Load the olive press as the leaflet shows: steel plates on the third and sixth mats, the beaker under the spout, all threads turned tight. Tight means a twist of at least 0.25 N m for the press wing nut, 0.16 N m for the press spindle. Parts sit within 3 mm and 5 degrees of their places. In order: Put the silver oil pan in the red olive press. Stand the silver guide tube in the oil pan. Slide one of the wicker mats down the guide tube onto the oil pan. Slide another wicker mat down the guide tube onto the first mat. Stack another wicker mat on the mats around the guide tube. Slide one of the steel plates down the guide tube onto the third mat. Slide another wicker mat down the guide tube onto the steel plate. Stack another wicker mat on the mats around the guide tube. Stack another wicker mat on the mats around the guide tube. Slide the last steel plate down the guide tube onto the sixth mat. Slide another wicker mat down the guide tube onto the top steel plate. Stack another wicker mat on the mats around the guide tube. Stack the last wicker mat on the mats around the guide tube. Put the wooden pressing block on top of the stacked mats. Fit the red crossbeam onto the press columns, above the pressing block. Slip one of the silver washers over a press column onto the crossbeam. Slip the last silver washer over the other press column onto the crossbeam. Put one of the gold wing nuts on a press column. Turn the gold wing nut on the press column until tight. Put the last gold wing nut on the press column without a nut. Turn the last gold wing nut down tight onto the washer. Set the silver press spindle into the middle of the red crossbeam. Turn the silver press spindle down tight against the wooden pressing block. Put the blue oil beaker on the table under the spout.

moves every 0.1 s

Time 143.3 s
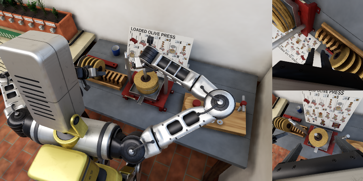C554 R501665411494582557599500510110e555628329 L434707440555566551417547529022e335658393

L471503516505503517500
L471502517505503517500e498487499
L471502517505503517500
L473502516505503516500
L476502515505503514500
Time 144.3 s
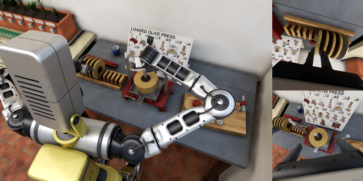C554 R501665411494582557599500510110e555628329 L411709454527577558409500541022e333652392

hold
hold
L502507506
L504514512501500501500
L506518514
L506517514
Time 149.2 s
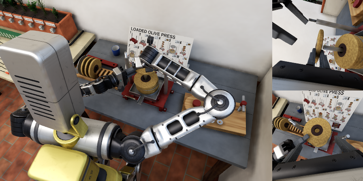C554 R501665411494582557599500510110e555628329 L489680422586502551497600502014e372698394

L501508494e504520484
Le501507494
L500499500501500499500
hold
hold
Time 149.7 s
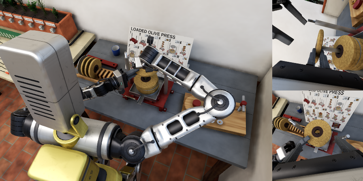C554 R501665411494582557599500510110e555628329 L489682420586500551500600501014e373703389

hold
L495501497
L491504494500500499500
L493511496
L499519499499500500500
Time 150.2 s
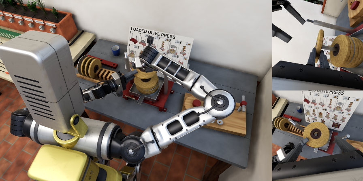C554 R501665411494582557599500510110e555628329 L487686419586500551500600500014e371705386

L503526502498500503500e500504496
L505528503497500505500
L504527504497500506500
L505524503497500505510
L503514501498500503504
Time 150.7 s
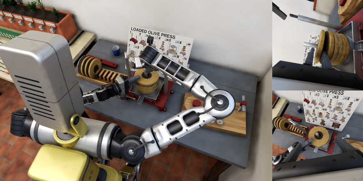C554 R501665411494582557599500510110e555628329 L489700420585510551491599495023e371707385

L501505500
hold
hold
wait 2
L491498494
L482497489e482499497
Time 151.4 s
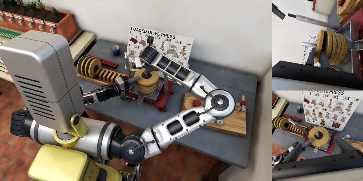C554 R501665411494582557599500510110e555628329 L489700420585511551491599495018e370707385

L479497487e479498496
L479498489500500502500
L476500498502501506500
L472503507504502511500
L466505514504503514500
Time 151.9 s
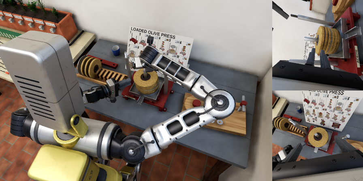C554 R501665411494582557599500510110e555628329 L475700417585517550482598498018e357701386

L462505518505503516500e463455515
L460505519505503517500
L460505520505503517500
L460505520505503517500
L460504520505504517500
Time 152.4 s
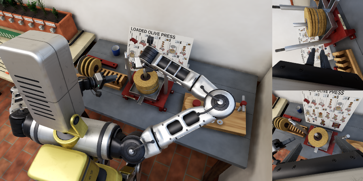C554 R501665411494582557599500510110e555628329 L453702428579537548453588510018e338677391

L459504520505504518500
L459505521505503518496e482461495
L459505520505503517500e485466493
L459504521505503517500e488472492
L459504520505503517500e490475492
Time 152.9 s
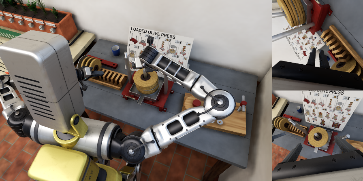C554 R501665411494582557599500510110e555628329 L431705440567556549429566522014e328658388

L459504520505503517500e491480492
L459504521505503517500
L459504521505503517500
L459504521505503518500
L460504521505503518500
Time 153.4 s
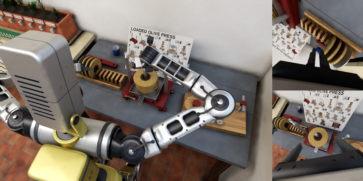C554 R501665411494582557599500510110e555628329 L408707452550569552413538532014e324651383

L460504521505503517500
L460503521505503517500
L462503520505503516500e499495498
L465502518505503514500e499495498
L474501514503502511500
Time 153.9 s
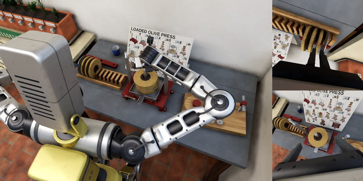C554 R501665411494582557599500510110e555628329 L387708464531576558409507540014e322649381

L484501509502501507500
L493501505501500504500
L497501501
hold
hold
hold
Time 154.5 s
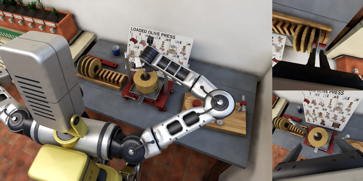C554 R501665411494582557599500510110e555628329 L383709466526577559409500541014e323648382

L503507506
L505514512501501500500
L505518514
L505517513
L505516513
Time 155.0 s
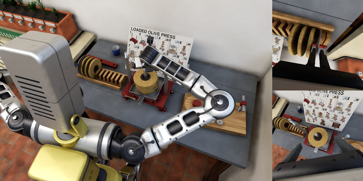C554 R501665411494582557599500510110e555628329 L385716472527576559409499542014e327650387

L504514511
L502508506
L501502502
hold
L500500500500499500486
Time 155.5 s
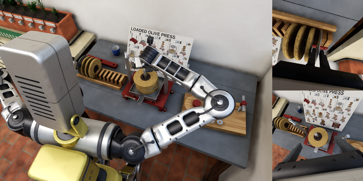C554 R501665411494582557599500510110e555628329 L387720475527576559409499542014e330652390

hold
hold
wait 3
L499498500
L499496500
L500494500
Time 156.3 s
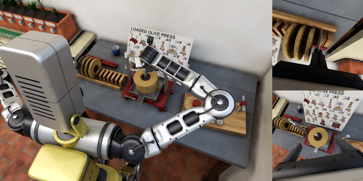C554 R501665412494582557599500510110e555628329 L386720475526577559409500541003e330651390

L500490501
L500477501
L500463500e494487493
L500453500503501500500e492484490
L500449500505502500500e493486491
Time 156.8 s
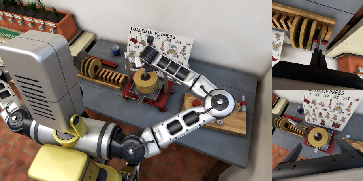C554 R501665412494582557599500510110e555628329 L386705475526576559409499542003e328646387

L502447500507503500500e493490491
L508444500508503498500e495488492
L519448498506503493500
L532454495504502488500
L542461494502501485500
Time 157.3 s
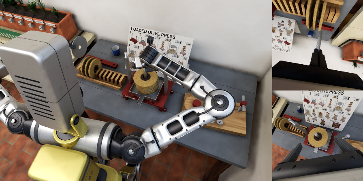C554 R501665411494582557599500510110e555628329 L394677473536567565411504546003e326641384

L547465492501501483500
L549469490500501482500
L550471489499501482500e512491510
L551474488498501483500e515490512
L551475487498500483500e517492513
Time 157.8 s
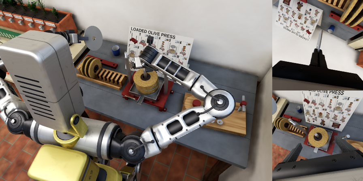C554 R501665411494582557599500510110e555628329 L421661467557554562418533546003e333637390

L552477485498500483500e517494513
L552478484497500483500e519495514
L552481483496500483500e522497515
L552485482495500483500e524501516
L552488480495500482500e525506517
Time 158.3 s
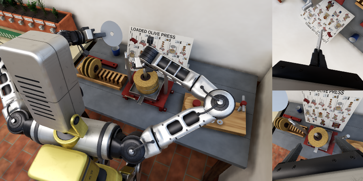C554 R501665411494582557599500510110e555628329 L450650458571539559432560542003e345634398

L551492478494500482500e526511517
L549498476493500482500
L548504474492500483500
L543513471492500483500
L537521470492500482500
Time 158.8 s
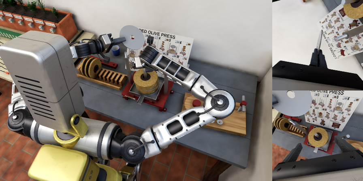C554 R501665411494582557599500510110e555628329 L477652443580523555455584530003e361647407

L530528470491500482500e523554505
L523533470491500483500
L516536471491501483500
L510538474491501483500
L507537476491500484500
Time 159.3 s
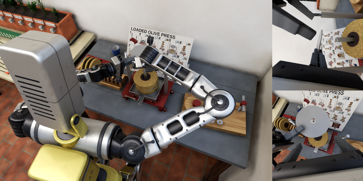C554 R501665411494582557599500510110e555628329 L488671427586507551484598512003e370681403

L505534478491500486500e507562466
L503526484494501490500e506549467
L501518490497501494500e504533473
L501508495498500497500e503517485
L500502498
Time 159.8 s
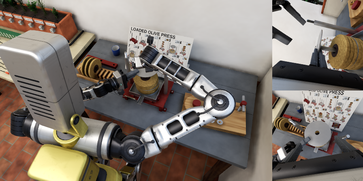C554 R501665411494582557599500510110e555628329 L489684419586500551500600500003e372704389

hold
L500499499501500499500
hold
hold
hold
L496501498
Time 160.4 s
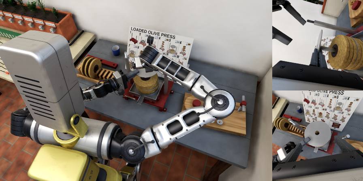C554 R501665411494582557599500510110e555628329 L489684419586500551500600500003e373704388

L493503495
L494506496
L498509500500500500500
L502515502498500502500
L505520503497500504500
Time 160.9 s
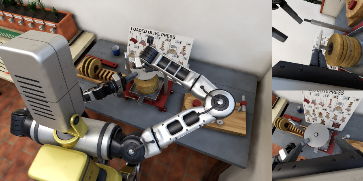C554 R501665411494582557599500510110e555628329 L487689418586502551498600499003e370706386

L506523504497500506500
L505523505496500507510e503494507
L504515503497500504509e502495506
L501505501
L500501499500500500500
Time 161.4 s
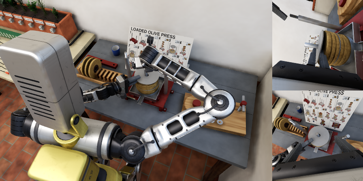C554 R501665411494582557599500510110e555628329 L490698420586512550489599494012e372704388

hold
hold
L492498495
L483497489
L479497487
L481498489500500500505
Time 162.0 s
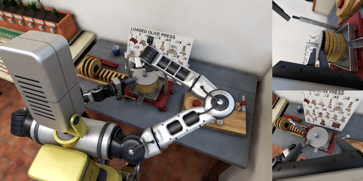C554 R501665411494582557599500510110e555628329 L484697416585512550489599494012e366705386

L488504492501500498500
L494510496503500496500
L498516500504500494500
L500519501504500493500e504526465
L503515502503500495500
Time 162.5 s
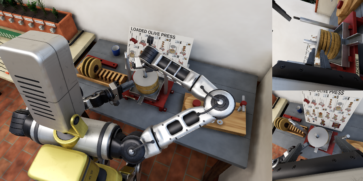C554 R501665411494582557599500510110e555628329 L480702415586504550496600498017e363713374

L505509503502500497500
L507504505
L507502505
L507499504
L506499503
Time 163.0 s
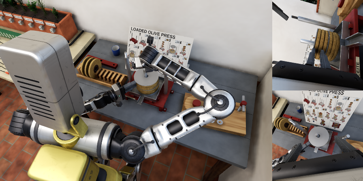C554 R501665411494582557599500510110e555628329 L483706417586500551500600500017e367716371

hold
hold
hold
L490500494
L480500489501500501500
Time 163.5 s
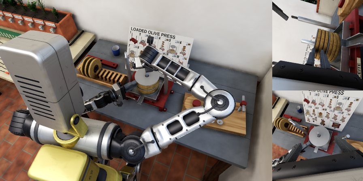C554 R501665411494582557599500510110e555628329 L483705416586500550500600500017e366716371

L478501494501500505500
L479501503502501510500
L477502510504502514500
L472502514504502517505e468457534
L470502516504502518500e469451532
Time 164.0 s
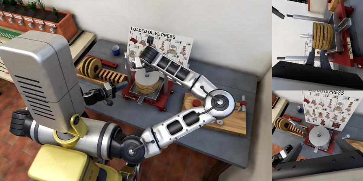C554 R501665411494582557599500510110e555628329 L469706418586514549480598506022e351703381

L469502517505503519500
L469502517505503519500
L469501517504502518500
L469501517504502518500
L468501517505502519500
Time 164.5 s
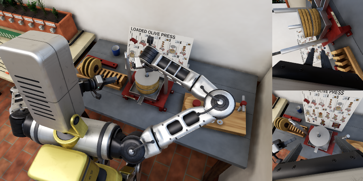C554 R501665411494582557599500510110e555628329 L454707427580536548451586516022e338678391

L468502517505503519500
L468502517504503518500e490462502
L468501518504502518500
L469501518505502518500
L469502517505503519500
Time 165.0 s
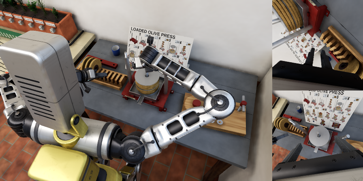C554 R501665411494582557599500510110e555628329 L435707438564558550424559528022e332659391

L468502517505503519500
L468502518505502518500
Re500499500 L468502518505502518500e498484498
L468501519505502519500
L469501520505503518500
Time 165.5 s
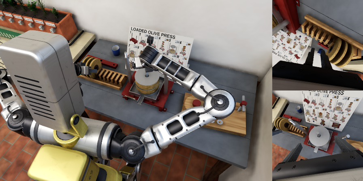C554 R501665411494582557599500510110e555627329 L419708448546570554412530536022e330650390

L470502519505503517500
L472501518504502516500
L479500513503501512500
L487500508502501508500
L493500504501500504500
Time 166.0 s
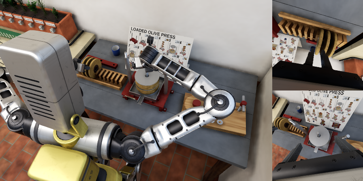C554 R501665411494582557599500510110e555628329 L405709457527576559409501541022e330648389

hold
L500500500
hold
hold
L503508505
L505515510500501500500
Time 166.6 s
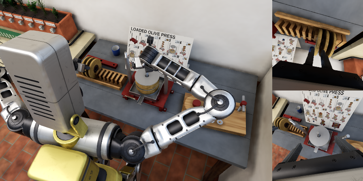C554 R501665411494582557599500510110e555628329 L405711459527576559409500541022e331648390

L506517513
L505517513e511503510
L505516512e512503510
L504514511
L503508507
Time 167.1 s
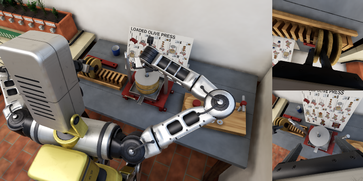C554 R501665411494582557599500510110e555628329 L408720466527576559409500542022e337651395

hold
hold
L500500499500500500478
hold
hold
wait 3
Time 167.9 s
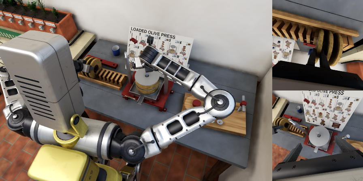C554 R501665411494582557599500510110e555628329 L408720466527576559409500542014e338651396

L499498500
L499496500
L500494500
L501491501
L500479501
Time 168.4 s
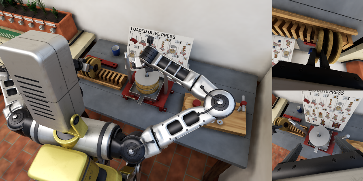C554 R501665411494582557599500510110e555628329 L408718466527577558409500542014e337650396

L500466500
L503463499501500498500
L508465499501500496500e497486496
L520465499500499490500
L533464499499499485500
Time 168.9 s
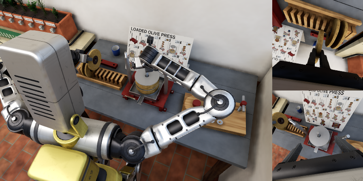C554 R501665411494582557599500510110e555628329 L414697465535574558409510541014e336644394

L540464498498499482500
L543463497498499482500
L543463496498498482500e513492508
L543462495497498482500e514492508
L542462494497499482500e514494508
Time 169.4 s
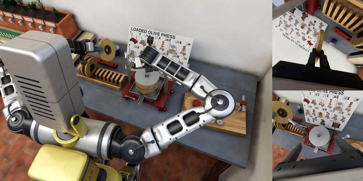C554 R501665411494582557599500510110e555628329 L438677462556562555417543536014e342640398

L542463493497499482500e515494508
L542464491497498482500
L543465490497498482500
L543466488496499482500
L543469485496499483500
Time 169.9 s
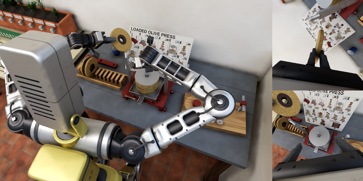C554 R501665411494582557599500510110e555628329 L461657456572545553435570529014e352638402

L544474480496498482500e524502510
L545481475495498482500e524508510
L541495470494499482500
L535509467494499482500
L527522466494499482500
